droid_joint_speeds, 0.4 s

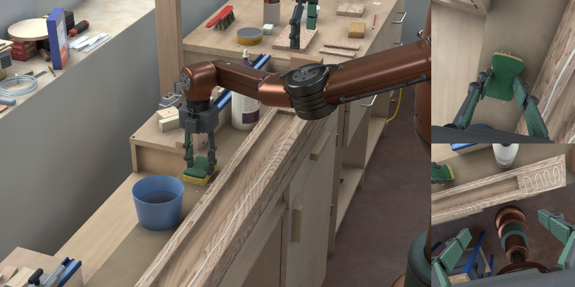R joints 99 41 -80 86 -76 89 -115, 509 -15 1258, 0 0 -100, 0 -100 0, 138. L joints 63 33 -64 57 73 -79 -57, 711 247 958, 0 -1 -100, -100 1 0, 48. Torso joints 586. Camera 0 1770 2021, 34 -79 -51, -92 -39 -2

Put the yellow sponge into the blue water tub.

[0.00, 0.00, 0.00, 0.00, 0.00, 0.00, -0.01, 0.00, -0.04, 0.10, 0.04, -0.03, 0.02, 0.01, -0.14, 0.66, 0.000]
